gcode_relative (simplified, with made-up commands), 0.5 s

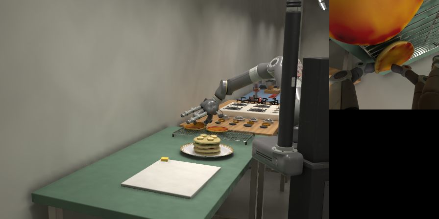R 835 136 37, 29 50 -81, -46 82 34, 35, tips 0 -31 159, 30 124 157, 0 27 160, -30 124 157. Base. Camera -1220 970 510, 94 -29 -17, -29 -96 1

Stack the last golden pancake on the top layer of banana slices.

G91 G1 X-1.8 Y3.8 Z1.4 A0.0 B0.0 C0.0 S32.4
M100 (thumb) 0.0 -1.5 -0.1
M100 (middle) 0.0 -7.4 0.0
